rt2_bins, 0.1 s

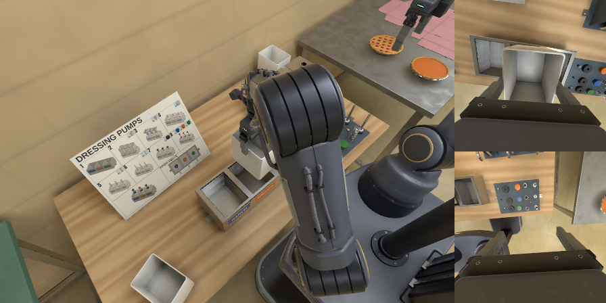R 295 -422 459, 0 0 -100, 0 -100 0, 110. L 418 43 261, 0 0 -100, 6 -100 0, 100. Base. Camera 104 392 906, 45 -33 -83, -65 -76 -5

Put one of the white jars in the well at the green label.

0 128 128 128 128 128 128 0 126 110 128 127 128 125 46 128 128 128
